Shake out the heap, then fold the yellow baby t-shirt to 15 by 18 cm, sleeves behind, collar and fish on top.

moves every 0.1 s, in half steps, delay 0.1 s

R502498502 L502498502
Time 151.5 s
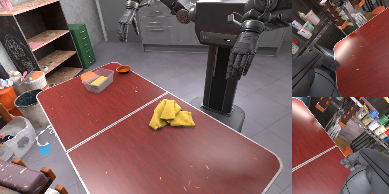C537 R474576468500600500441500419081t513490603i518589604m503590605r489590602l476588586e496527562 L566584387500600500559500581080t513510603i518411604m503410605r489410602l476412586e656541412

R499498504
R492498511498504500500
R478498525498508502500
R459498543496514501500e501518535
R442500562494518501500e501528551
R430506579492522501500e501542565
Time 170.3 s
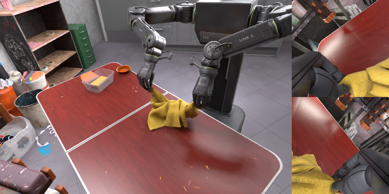C537 R491620424500600500441500419000t512533605i519544606m502540606r490538603l477540592e480566515 L538620389500600500553499585000t512469605i518458605m504458606r490461603l477460592e623552406

R501414496 L514414486500504500500e525466508
R499410496 L514410484e527464510
R499404496e513452496 L517404482500504500500e529464510
R499402496e517440496 L517402482500504500500e525466512
R499398494e521430495 L517398482500504500500e523468511
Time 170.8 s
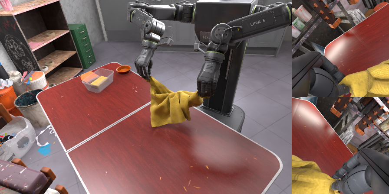C537 R490604423500600500441500419000t512533605i519544606m502540606r490538603l477540592e481559515 L541604386500600500554500584000t512469605i518458605m504458606r490461603l477460592e628546408

R499396494500502502500e525426496 L517396480500504500500e520468513
R501396494e529428496 L517396482500504500500
R499396496e531428496 L517398482500504500500
R501400496e533432497 L517400482
R499402496e535434495 L517402482500504500500
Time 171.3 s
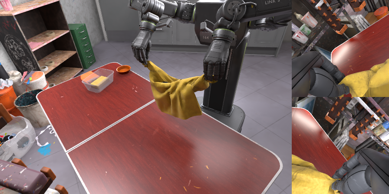C537 R490585421500600500441500419000t512533605i519544606m502540606r490538603l477540592e486546515 L544585382500600501556499583000t512469605i518458605m504458606r490461603l477460592e633539410

R501406496e537440495 L516406484
R499410496e539442494 L514410486500504500500
R499416496e535450493 L512418488e497474518
R501424496e533456493 L512426488e495468520
R500434498e531462492 L510434489498502500500e493470519
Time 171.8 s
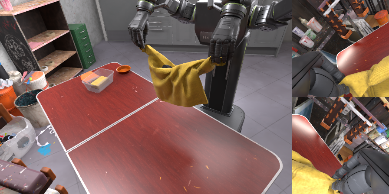C537 R489568420500600500441500419000t512533605i519544606m502540606r490538603l477540592e493534514 L546568378500600501558499581000t512469605i518458605m504458606r490461603l477460592e634535413

R500444498e527470492 L509444491
R500462500 L507462495498502500500
R500478500
L502490500
hold
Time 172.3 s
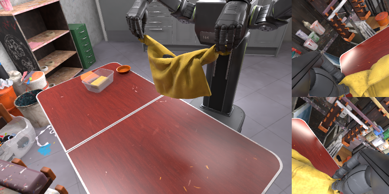C537 R489559419500600500441500419000t512533605i519544606m502540606r490538603l477540592e497528513 L548559377500600500559500581000t512469605i518458605m504458606r490461603l477460592e633530415

hold
L502498502
hold
hold
hold
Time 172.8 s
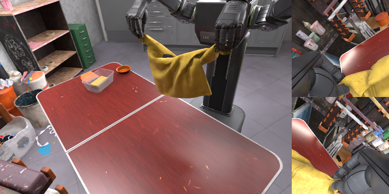C537 R489559419500600500441500419000t512533605i519544606m502540606r490538603l477540592e497528513 L548559377500600500559500581000t512469605i518458605m504458606r490461603l477460592e633530415

hold
hold
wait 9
B505501500
B516502500
B529504500
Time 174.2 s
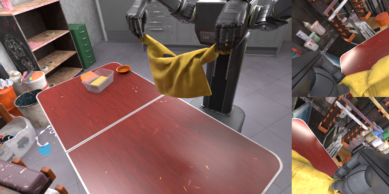C537 R489559419499600500441499419000t512533605i519544606m502540606r490538603l477540592e497528513 L547558376500600500559500581000t512469605i518458605m504458606r490461603l477460592e633530415

B539506500
B543507500
R502498500 B541507500
B532505500
B519503499
